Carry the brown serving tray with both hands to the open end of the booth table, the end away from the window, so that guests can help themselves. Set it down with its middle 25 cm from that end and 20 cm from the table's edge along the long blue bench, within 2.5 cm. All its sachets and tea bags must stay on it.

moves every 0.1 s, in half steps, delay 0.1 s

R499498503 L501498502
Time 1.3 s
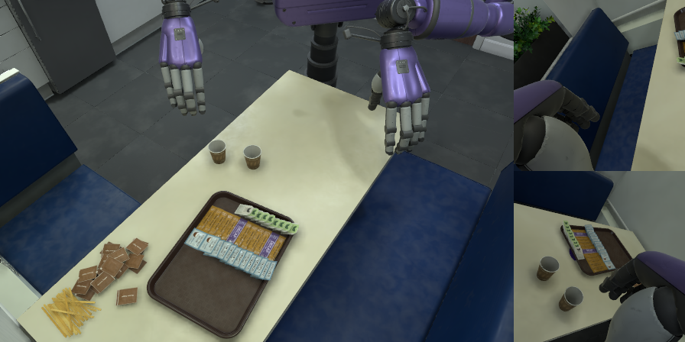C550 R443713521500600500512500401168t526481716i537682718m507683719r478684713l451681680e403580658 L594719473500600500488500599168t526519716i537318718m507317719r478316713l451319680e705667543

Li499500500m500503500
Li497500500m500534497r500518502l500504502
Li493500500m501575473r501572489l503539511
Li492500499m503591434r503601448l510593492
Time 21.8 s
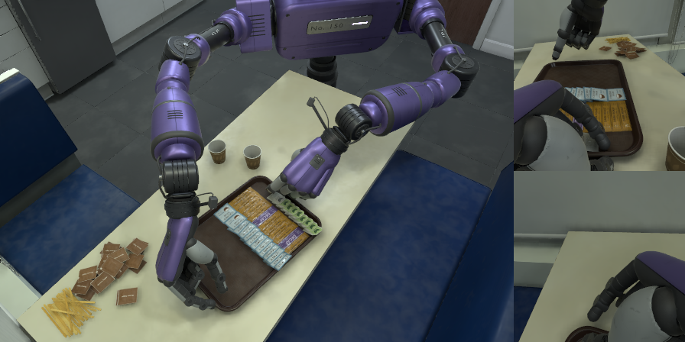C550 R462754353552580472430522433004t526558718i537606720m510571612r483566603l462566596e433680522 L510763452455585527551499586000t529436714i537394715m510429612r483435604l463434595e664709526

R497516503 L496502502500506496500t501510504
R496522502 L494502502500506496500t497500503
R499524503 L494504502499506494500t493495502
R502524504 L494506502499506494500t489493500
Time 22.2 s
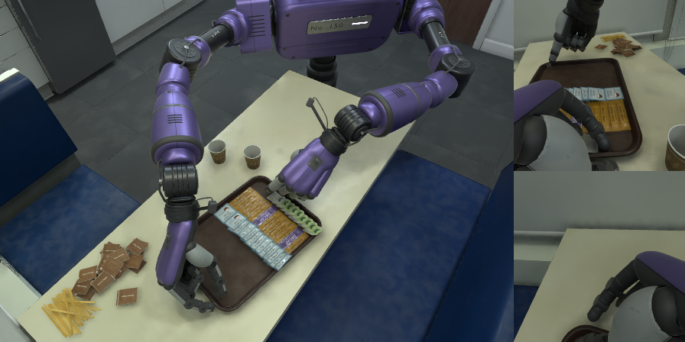C550 R461758353552581472430523433004t526558718i537606720m510571612r483566603l462566596e433681522 L509763452459586530555497584003t530440717i537394715m510429612r483435604l463434595e661709526

R499526503500502500500 L494508502498506494500t488487497
R499524503 L496512500498506494500t490484494
R502516504 Lt491491496
R500508504 L499512498497502499500t494501498
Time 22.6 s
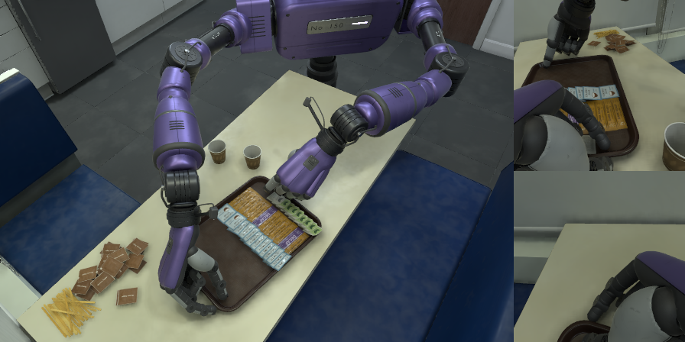C550 R461763352553580472429523433004t526558718i537605719m510571612r483566603l462566596e433684521 L508763453464588532559494581000t524429715i537394715m510429612r483435604l463434595e654708526

R500508504i500502500 L501512497t497508499
Ri499503501 Lt501510500
Ri499505501 Lt502513502
Ri499507502 Lt502512504
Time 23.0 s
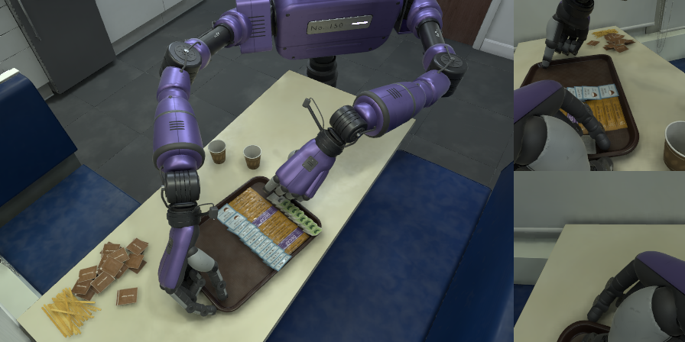C550 R461763352553580471429522433003t526558718i537604719m510571612r483566603l462566596e433684521 L508763452464588532559495581000t526433713i537394715m510429612r483435604l463434595e654708527

Ri500508502 Lt501509504
Ri500507502 Lt503513504i500511496
Ri501507502 Lt503492500
Ri501506502 Lt497490500i500510497
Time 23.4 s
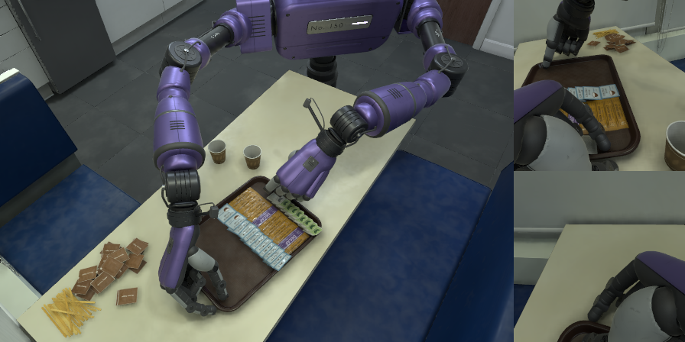C550 R461763352553580471429522433004t526558718i537605719m510571612r483566603l462566596e432684521 L508763452464588531559495581000t532442717i537402712m510429612r483435604l463434595e654708526

Ri501506502 Lt491489499i500508497
Lt486493498i499508497
Lt486494498i499508497
Ri499507502 Lt487494498
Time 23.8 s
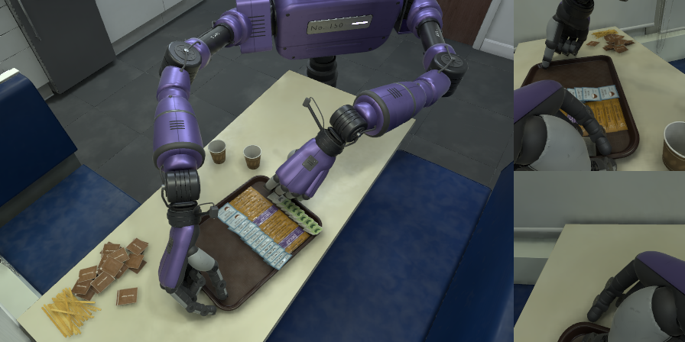C550 R461763353553580471429522433004t526558718i537605719m510571612r483566603l462566596e432684521 L508763453464588532559495581000t527435717i537408711m510429612r483435604l463434595e654708527

Li500505498
Lt491495498i500503499
Ri499507502 Lt493496498
Lt494496498
Ri500508502 Lt495496499
Ri501508502 Lt496496499
Rt501516497i501505501 Lt497497499
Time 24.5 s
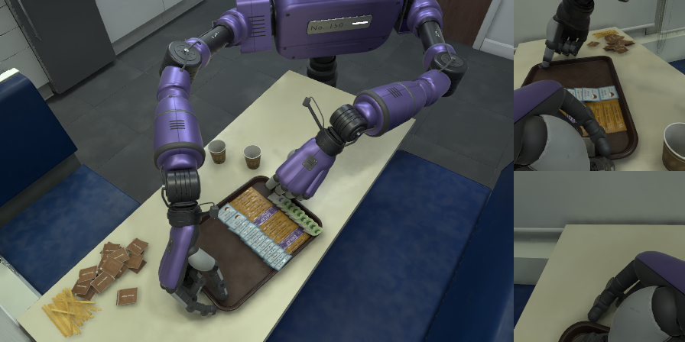C550 R461763352553580471429522433004t526558718i536606720m510571612r483566603l462566596e432684521 L508762452464588532559495581000t526435717i537409711m510429612r483435604l463434595e654708527

Rt502519495i501489496 Lt498497499i500502499
Rt502519495 Lt498497499
Rt503518494i501489496
Rt501519494i500489496 Li499501500
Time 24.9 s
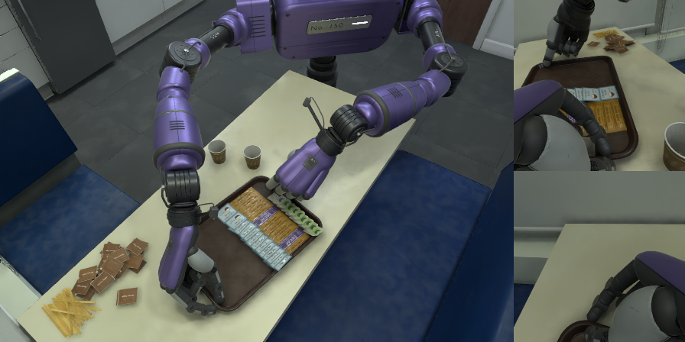C550 R461763353553580472429523433000t528571715i538603718m510571612r483566603l462566596e433684521 L508762452464588532559495581000t527435717i537409710m510429612r483435604l463434595e654708526

Rt501519493 Lt497497499
Rt500518494
Rt499517494i499488496 Lt497497499
hold
Rt498517494
Lt496497499i500501500
hold
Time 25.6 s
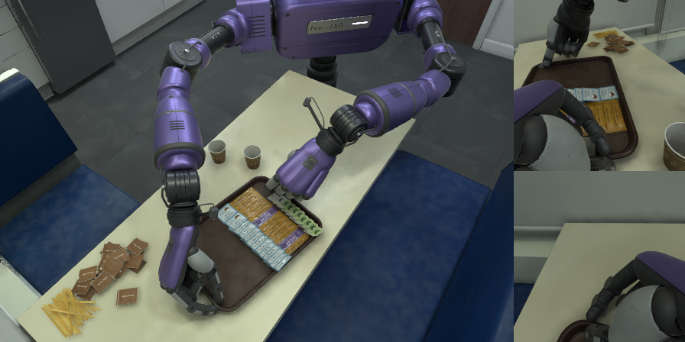C550 R461763353553580472429523433000t528573715i540603718m510571612r483566603l462566596e433684521 L508762452464588531559495581000t526435717i537408711m510429612r483435604l463434595e655708526

hold
Lt491501499i499495500
Lt491508499
Lt493508499i499495500
Lt495510500i499495500
Lt496516502i500495500
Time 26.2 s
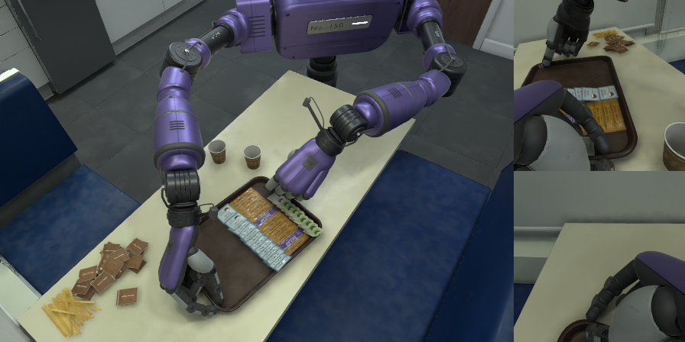C550 R461763352553580472429523433000t528574715i540603718m510571612r483566603l462566596e433684521 L508763452464588532559495581000t525437716i536403711m510429612r483435604l463434595e654708526

Lt498518503i501493501
Lt500513503i501492502
Lt501504502i501491502
Lt501495502i501491502
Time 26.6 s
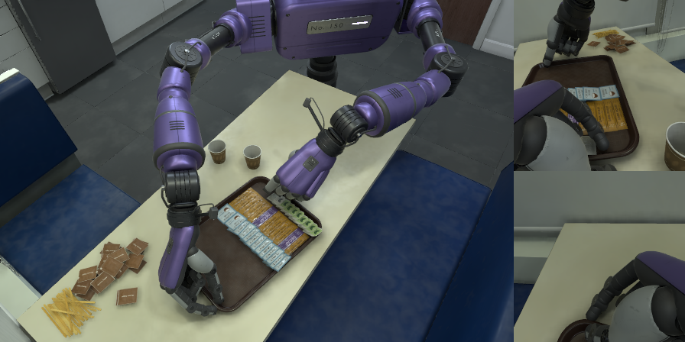C550 R461763352553580472429523433000t528574715i540604718m510571612r483566603l462566596e433684521 L508763452464588531559495581009t527446717i536393712m510429612r483435604l463434595e654708526

Lt500493501i501492501
Lt498492501i500494501
Lt497490499
Lt495490497
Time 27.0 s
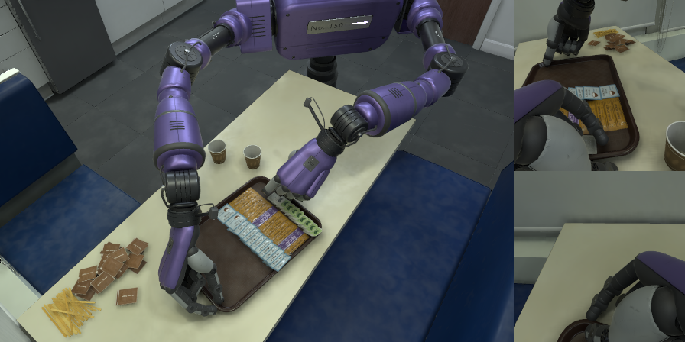C550 R461763352553580472429523433000t528574715i540604718m510571612r483566603l462566596e433684521 L509762452465588532559495581010t528442719i537384714m510429612r483435604l463434595e654708527

L497508503t492498497
L501500502496500502500t489506498
L505494502495498504500t491507499
L512494502493498505500t495509500
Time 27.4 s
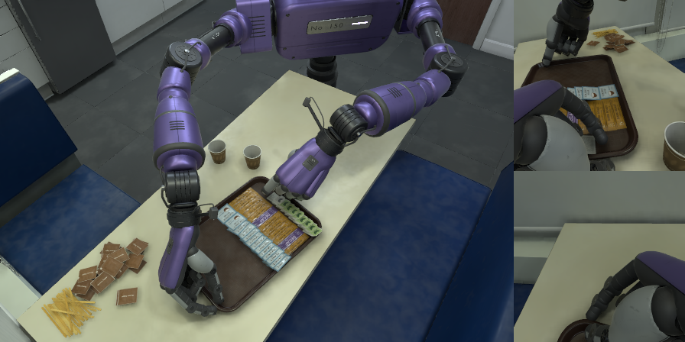C550 R461763352553580472429523433000t529574715i540604718m510571612r483566603l462566596e433684521 L508762452464588531559496581008t521440716i537383714m510429612r483435604l463434595e656707526

L512496502492498508500t504507500
L510498502495498509500t512502501
L508504503t508498501i500504501e509520501
L503508503501500502500t502496501i500505501
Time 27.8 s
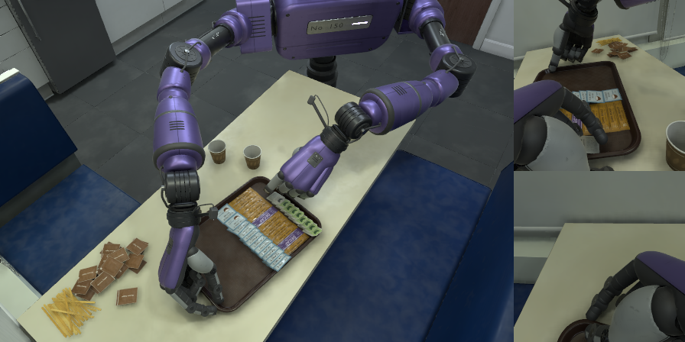C550 R461763352553580472429523433000t528574715i540604718m510571612r483566603l462566596e433684521 L510761452460588526557502582015t525447717i537383714m510429612r483435604l463434595e663709526

L499508503500500500500t498497501i500505501
L501510502i500505501
Lt497497500i500505500
Lt494496500i500503501
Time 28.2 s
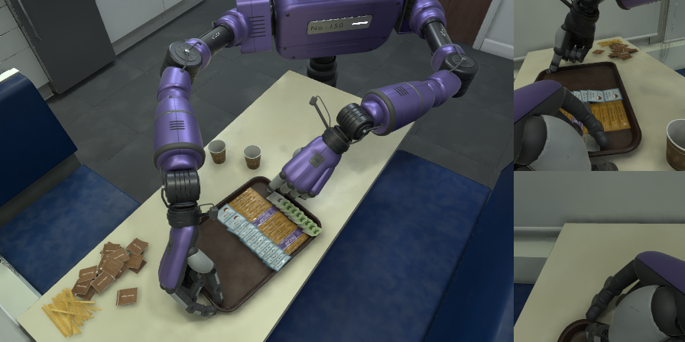C550 R461763352553580472429523433000t528574715i540604719m510571612r483566603l462566596e433684521 L511762452459587526557503582007t529443718i537390716m510429612r483435604l463434595e664708526

Lt492495499i500500501
Lt491496498i500498501
Lt490497497i500497501
L500504500497502497500t490501498i500498502
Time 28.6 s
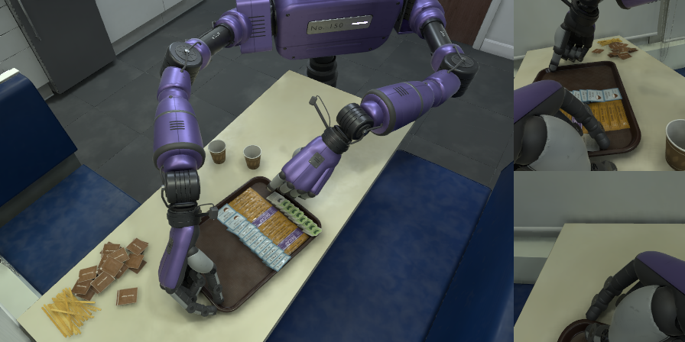C550 R461763352553580472429523433000t528574715i540604719m510571612r483566603l462566596e433684521 L511762452459587527557502582004t526440718i537391717m510429612r483435604l463434595e663708526

L498498501493506494500t492504499i500498501
L496494500489510489500t496507501i500498501
L492494501487514486500t504509503
L488494503484518483500t510507504
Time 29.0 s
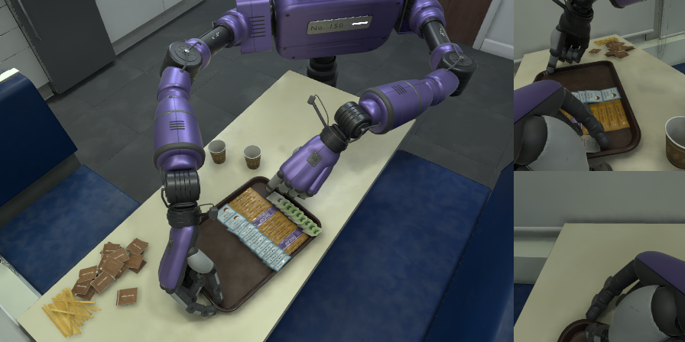C550 R461763352553580472429523433000t528574715i540604719m510571612r483566603l462566596e433684521 L511762452464590525561502580007t519441716i537388718m510429612r483435604l463434595e661706526

L490498502483520481500t511502502
L492500501486516482500t504496500
L493504503488510488500t498495499i500501501
L496506502492506492500
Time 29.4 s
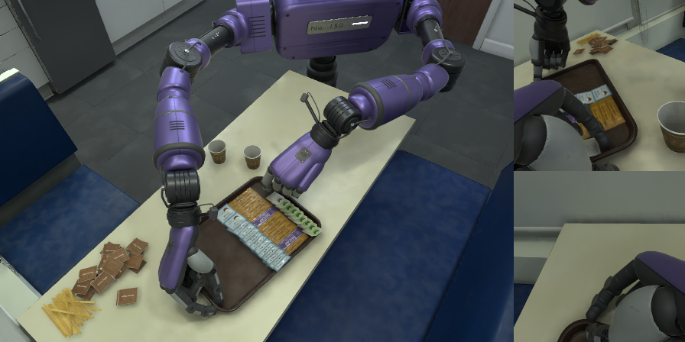C550 R461763352553580472429523433000t528574715i540604719m510571612r483566603l462566596e433684521 L509762451480596519572501570012t530446719i537387719m510429612r483435604l463434595e650702527

L498510501t496496498
L501510502497500499500t494495498
Lt494495497i500499499
Lt497499499i499498500
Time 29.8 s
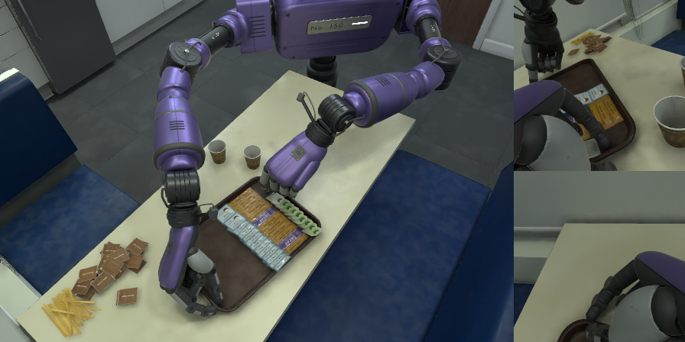C550 R461763352553580472429523433000t528574715i540604719m510571612r483566603l462566596e433684521 L509762451484597516574501568006t525441717i537388719m510429612r483435604l463434595e648701527

Lt501502501i499497500
Lt505494501i500505500
Lt509485497i502505500
Lt509486497
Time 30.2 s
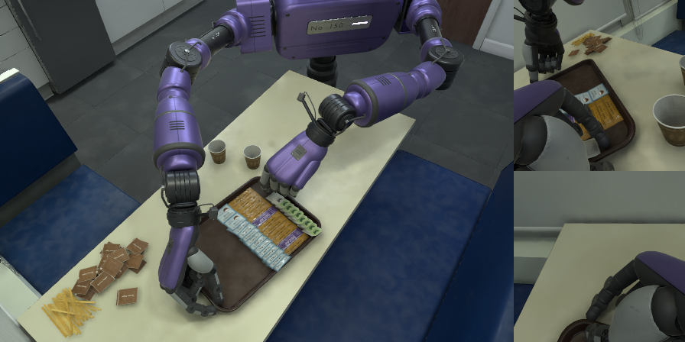C550 R461763352553580472429523433000t528574715i540604719m510571612r483566603l462566596e433684521 L509762451484597515574502568000t526436717i537389719m510429612r483435604l463434595e649701527

Lt503491497
Lt499494498
Lt496495498
Lt496495498
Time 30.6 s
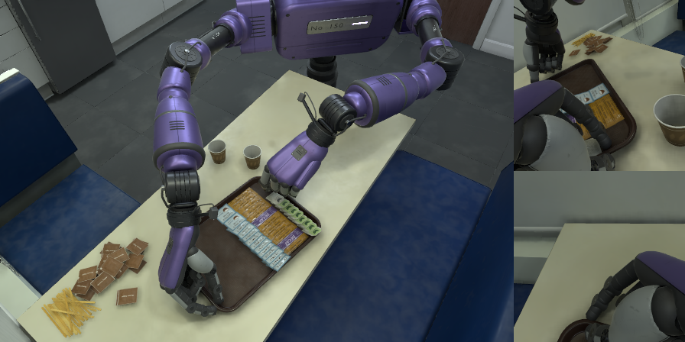C550 R461763352553580472429523433000t528574715i540604719m510571612r483566603l462566596e433684521 L509762451483597515574502568000t529428715i539391719m510429612r483435604l463434595e649701527

Lt496495498
hold
Li500500501
hold
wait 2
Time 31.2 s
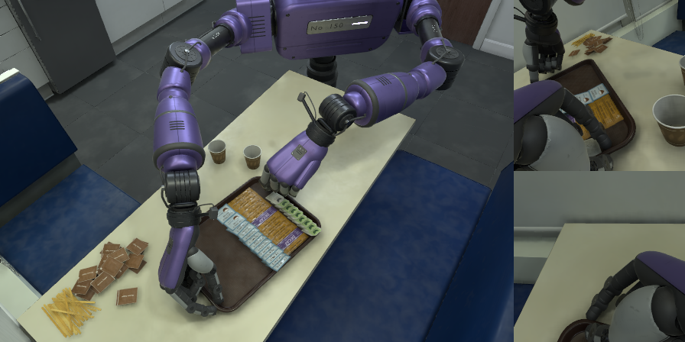C550 R461763352553580472429523433000t528574715i540604719m510571612r483566603l462566596e433684521 L509762451483597515574502568000t527428714i538392719m510429612r483435604l463434595e649701527

R500504504 L500506500
R500502504 L500504500
R500496504 L500498500
R501490506 L501492502
R502484506 L501486502t501496499i500501500
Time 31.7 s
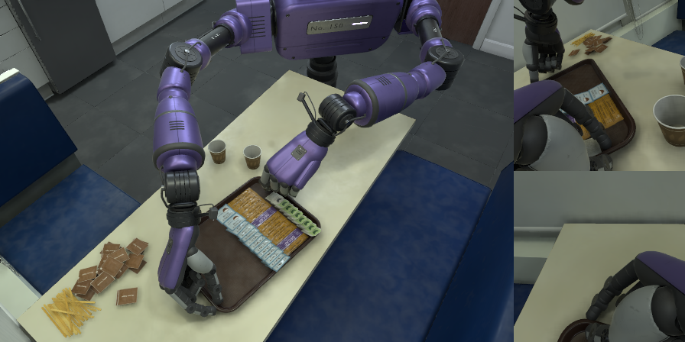C550 R461763352552580472429523433000t528575715i540605719m510571612r483566603l462566596e433684521 L509762451484597516574501568000t526427714i538392720m510429612r483435604l463434595e649701527

R502478506t501514495 L499480503t503497499
R502476506 L499482503t504497499
R500484504t502515495 L500488504t501498499
R500494504t503514495
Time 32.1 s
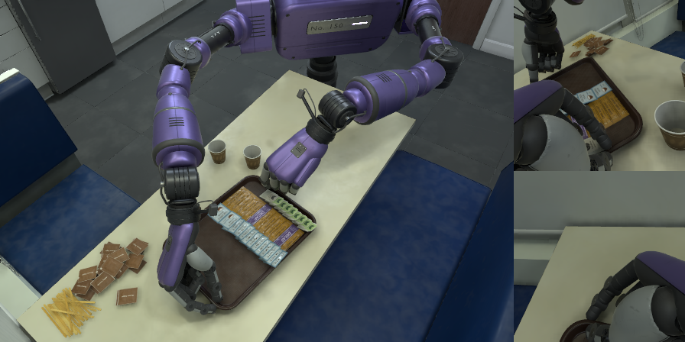C550 R461759352552581472429523433000t527575715i540604719m510571612r483566603l462566596e433682521 L509759451484597516574501568000t529423713i538393720m510429612r483435604l463434595e648699528

hold
L501498502i500501500
Li500502500
hold
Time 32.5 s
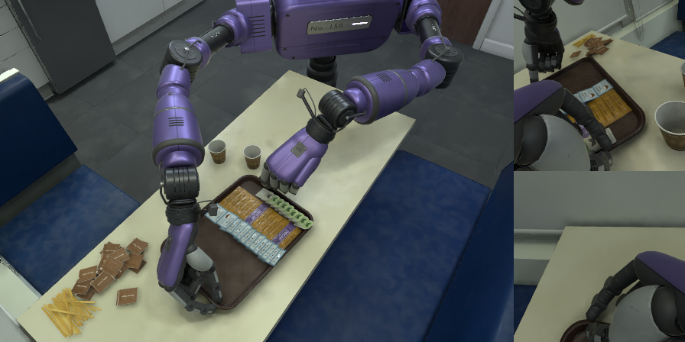C550 R461759352552580472429523433000t528575715i540604719m510571612r483566603l462566596e433682521 L509758451484597516574501568000t528422712i538393720m510429612r483435604l463434595e648699528

hold
Li500502500
Li501503500
R502496504
Li500504499
Li500504499
Li500504500
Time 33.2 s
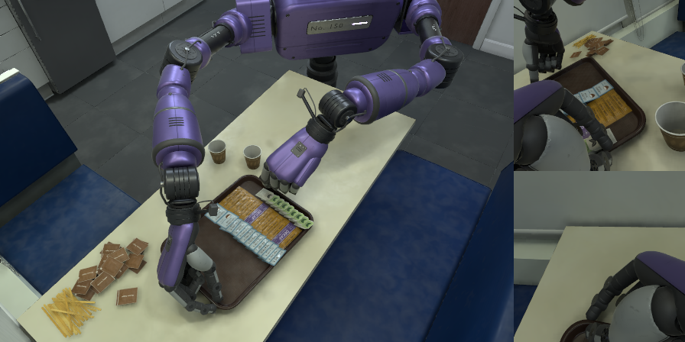C550 R461760352552580472429523433000t528575715i540604719m510571612r483566603l462566596e433682521 L509758451484597516573501568000t528422712i540395720m510429612r483435604l463434595e648699528

Lt498521505i500496500
R500496504 Li500495500
Lt499517504i500495500
Li499498500
Li498499499
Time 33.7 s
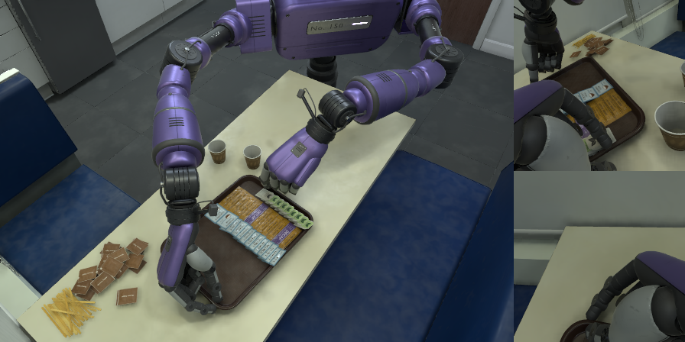C550 R461760352552580472429523433000t528575715i540604719m510571612r483566603l462566596e433682521 L509759451484597516574501568007t526443718i540391720m510429612r483435604l463434595e648699528

Li499501499
Li499500500
hold
Li499499500
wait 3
R501500506 L498490505e484506503
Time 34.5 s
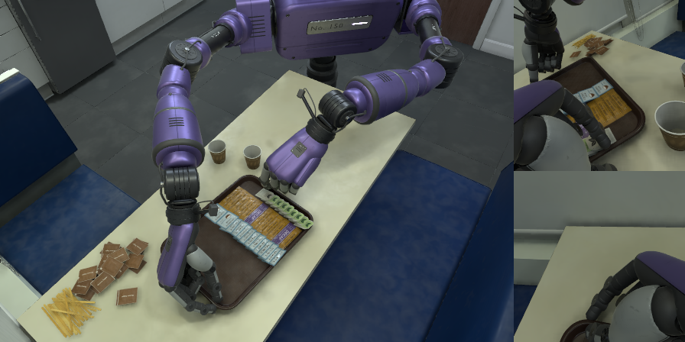C550 R461760352552580472429523433000t528575715i540604719m510571612r483566603l462566596e433682521 L509759451484597516574501568009t526445718i537390720m510429612r483435604l463434595e648699528

R501504506 L492484508499496503500e485502500
R500506504 L481484510498492505500e492504501
R500510504 L473494514498488505500
R500512504 L469502515497486508500
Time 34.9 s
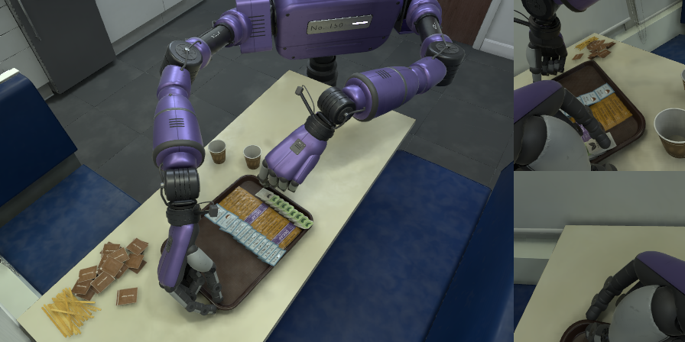C550 R461761352552581472429523433000t528575715i540604719m510571612r483566603l462566596e433683521 L506756452481597515570503571009t526445718i537390720m510429612r483435604l463434595e648696528

R500508504 L468504518497486508500
R501504506 L479510513498490505500
L486518508499496503500
R500506504 L495524504
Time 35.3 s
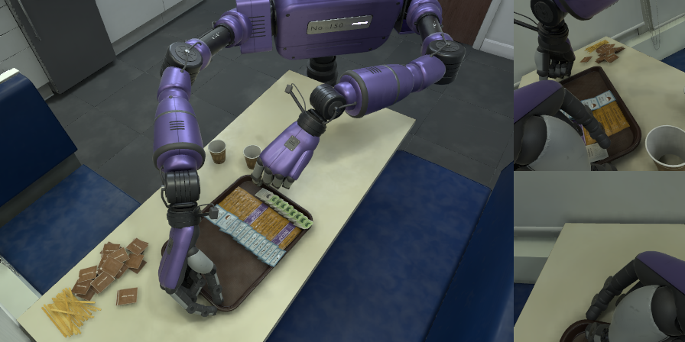C550 R461763352553580472429523433000t529575715i540605719m510571612r483566603l462566596e433684521 L500758455476596511563507577009t526445718i537390720m510429612r483435604l463434595e649696528

L501522502
L501516502
Rt500514495 L501512502
Lt499500500
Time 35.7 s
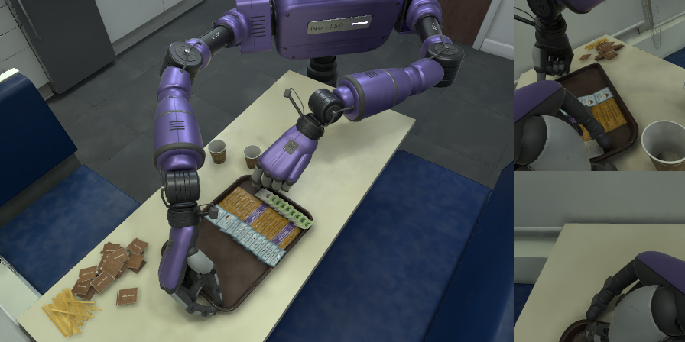C550 R461763352553580472429523433000t529575715i540605719m510571612r483566603l462566596e433684521 L500762455475596511563507577009t527444718i537390720m510429612r483435604l463434595e649698528

Rt499514494 Lt498501500
Lt497502500
Rt498514494 Lt496503500
Lt496503500
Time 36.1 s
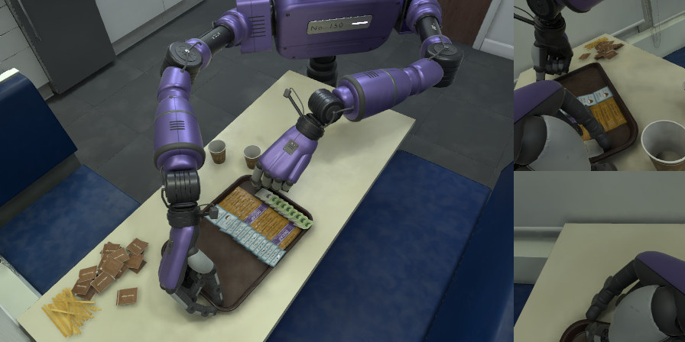C550 R461763352553580472429523433000t528575715i540605719m510571612r483566603l462566596e433684521 L500762455476596512563507577008t527444717i537390720m510429612r483435604l463434595e648698528

L498506501t495504501
L497504499500500500500
L497504499502500499500t496504502
L497508499502500499500t498503502
L500510500t499502501
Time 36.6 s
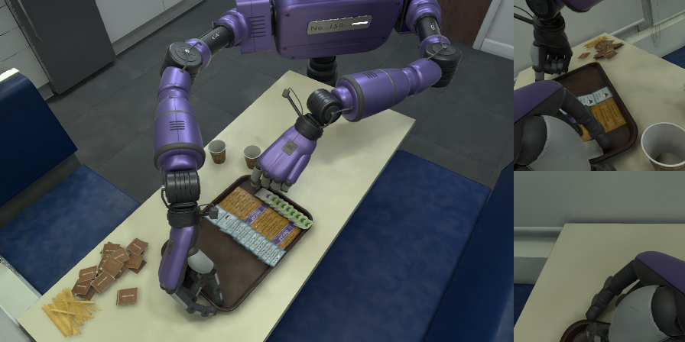C550 R461763352553580472429523433000t528575715i540604719m510571612r483566603l462566596e433684521 L499761455476596514563505577010t525446718i537390720m510429612r483435604l463434595e646698528

L500514500t501501500
Lt502499499
L499514503t502498498
Lt501497498
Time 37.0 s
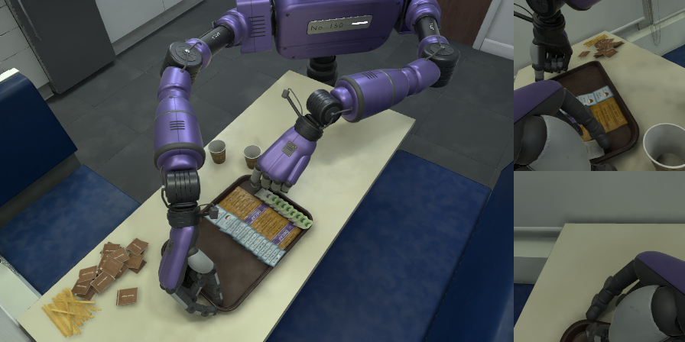C550 R461763352553580472429523433000t528575715i540604719m510571612r483566603l462566596e433684521 L499762454477596514563504577010t527446718i537390720m510429612r483435604l463434595e645699528

Lt500496498
Lt498499499i500505500
Lt498493501i501511497
Lt497488499i501511497
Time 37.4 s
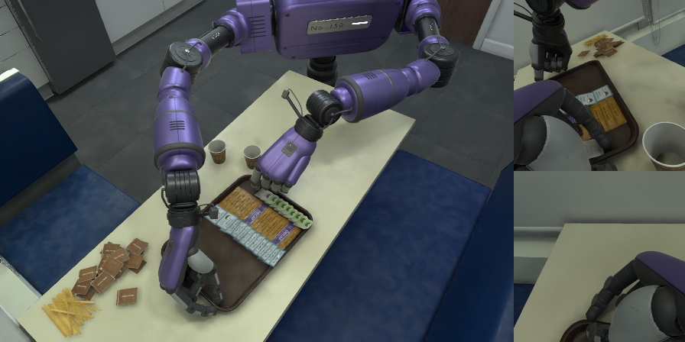C550 R461763352553580472429523433000t528575715i540604719m510571612r483566603l462566596e433684521 L499762454477596514563504577008t527444716i537391720m510429612r483435604l463434595e645699528

Lt496488498i500511496
Lt495492498i499511496
Lt496496500i498511496
Lt497496500i498511496
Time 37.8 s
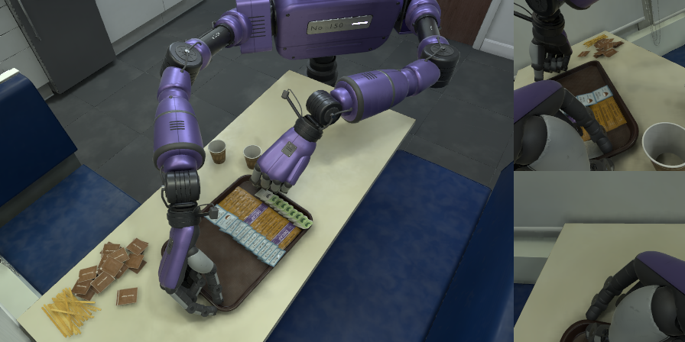C550 R461763352553580472429523433000t528575715i540604719m510571612r483566603l462566596e433684521 L499762454476596514563504577000t526434716i538402716m510429612r483435604l463434595e646699528

Lt498496500
Lt499497499
Lt500497499
Lt501497499
hold
Lt502497499
hold
R500504504 L502506504i500509496
R500500504 L502502504
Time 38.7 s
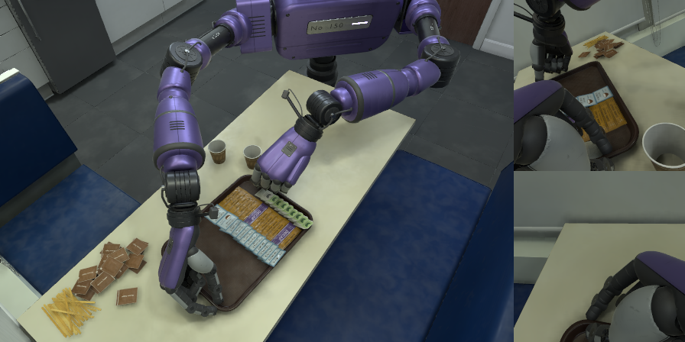C550 R461763352553580472429523433000t528575715i540604719m510571612r483566603l462566596e433684521 L499762454476596513563505577000t526434716i537404716m510429612r483435604l463434595e646699528

R500496504 L500496504
R500490504 L500490504
R500482504 L500484504t501495499e490506502
R502476504 L502478504t501493499i499508497e490502502
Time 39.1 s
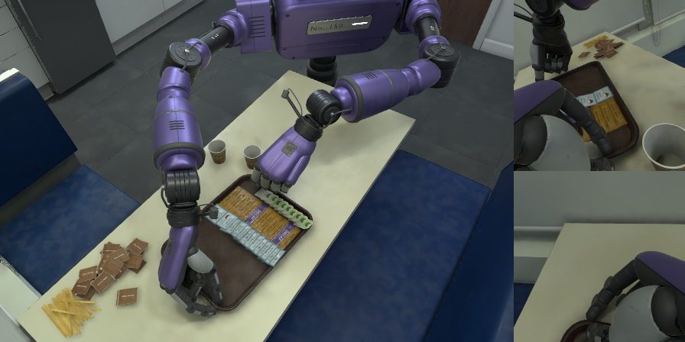C550 R461762352552580472429523433000t526575715i540604719m510571612r483566603l462566596e433683521 L499761454476596513563505577000t526435717i537405716m510429612r483435604l463434595e646698528

R502476506 L502478504t501492499
R501486506 L502486504t501492499
R500494504498498501500
hold
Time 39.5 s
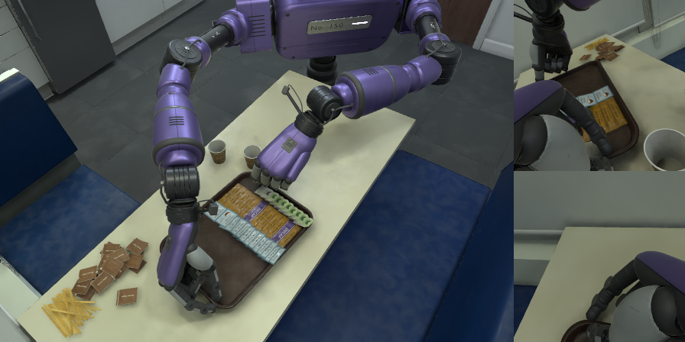C550 R461759352552581472429523433000t527575715i540604719m510571612r483566603l462566596e433682522 L499758454476596513563505577000t525434718i537405716m510429612r483435604l463434595e646696528

hold
hold
R504494505 L505494502
R510492504 L512490502
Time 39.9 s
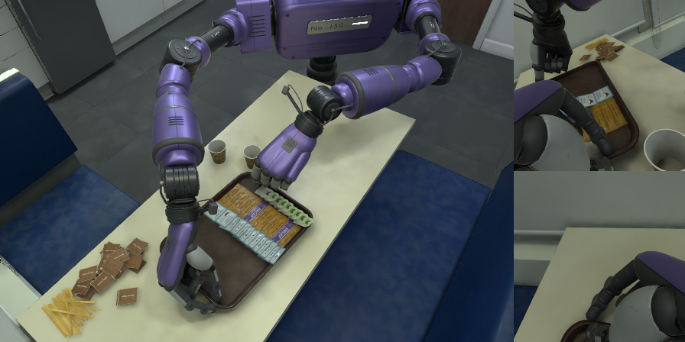C550 R461759352552580472429523433000t527575715i540604719m510571612r483566603l462566596e433682522 L499758454476596513563505577000t525434718i537405716m510429612r483435604l463434595e646696528

R519482505 L522482501
R528474505498502501500e535526474 L533474501501502502500
R539468505e536526476 L548468501
R549470508500502500500e540528472 L560468503502504499500
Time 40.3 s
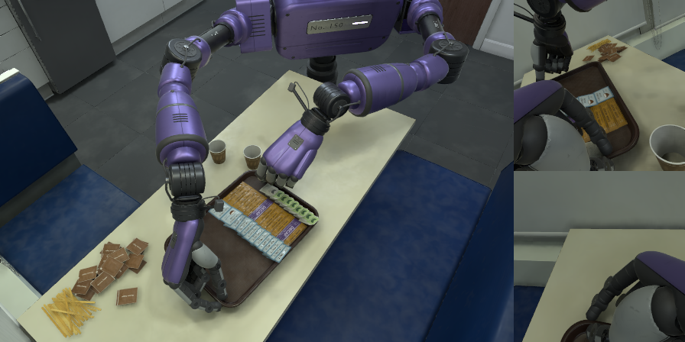C550 R466755352552580471429522434000t526575715i540604719m510571612r483566603l462566596e434681522 L504754454475596513564506577000t525434718i537405716m510429612r483435604l463434595e651695528

R563474515500502500500e535528474 L575474507
R575474518498502501500e534518477 L583474512502504499500
R581474527e533510480 L591474520502506499500
R586490533500500500500e532512482 L596490527e579522501
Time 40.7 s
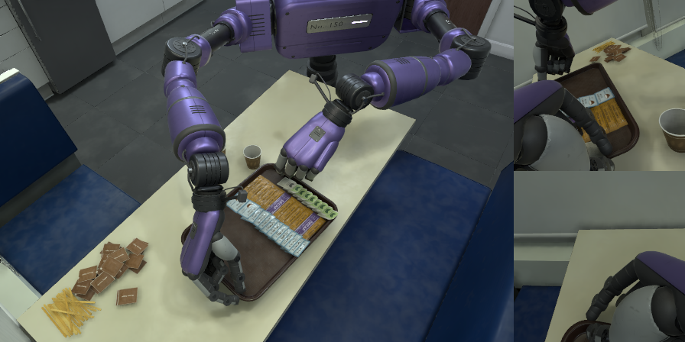C550 R480749355551580469427522436000t526575715i540604719m510571612r483566603l462566596e435679522 L521748456475596512565507576000t525434718i537405716m510429612r483435604l463434595e668691528

R582494535e526506485 L590494529506504498500e579520506
R582486545501498497500e528500488 L587490541506506498500e574516510
R580486555e524494490 L586492548
R576496557502500499500e520498491 L582498550
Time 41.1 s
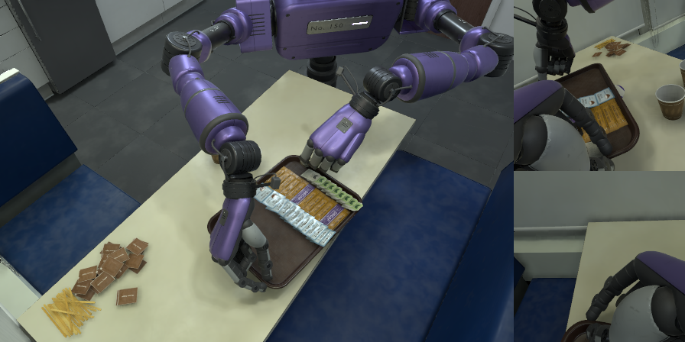C550 R501748365550580468425521437000t527576715i540604719m510571612r483566603l462566596e435673523 L543747465475596512566508575000t525434718i537405716m510429612r483435604l463434595e695691532

R571504561e519502490 L580502555507506495500
R571502565 L577500559
R566496570502498499500 L573496565
R562492574 L568496569505506496500e564512527
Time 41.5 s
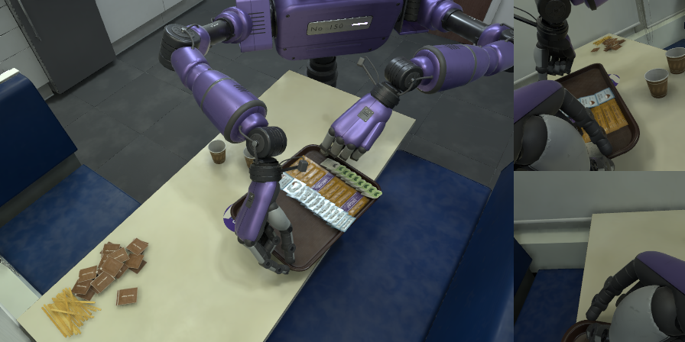C550 R514749376550580466424521438000t526576715i540604719m510571612r483566603l462566596e434670525 L558747475475596512567508574000t525434718i537405716m510429612r483435604l463434595e710693536

R559496577 L567500571
R555500579504498500500 L564500573
R552504582 L561502576507506495500
R549500584504500498500e511500495 L557500578e550514531
